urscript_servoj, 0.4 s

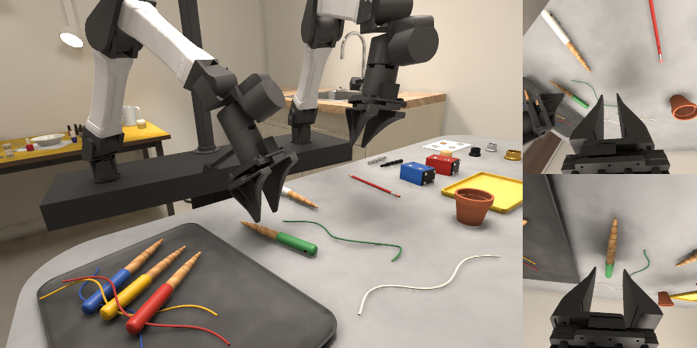R joints 37 30 99 20 98 13, 443 -27 54, 50 20 -84, -38 92 0, 46. L joints 10 30 73 72 78 -9, 431 205 148, 5 -23 -97, 33 92 -20, 23. Camera 899 -231 312, -86 38 -34, 43 90 -6
servoj([0.6498, 0.5153, 1.7270, 0.3484, 1.7085, 0.2184]) # right
rq_move(97) # right
servoj([0.1728, 0.5188, 1.2767, 1.2547, 1.3563, -0.1516]) # left
rq_move(177) # left

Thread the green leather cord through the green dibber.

servoj([0.2283, 0.5081, 1.3470, 1.1932, 1.5007, 0.1443]) # left
rq_move(178) # left
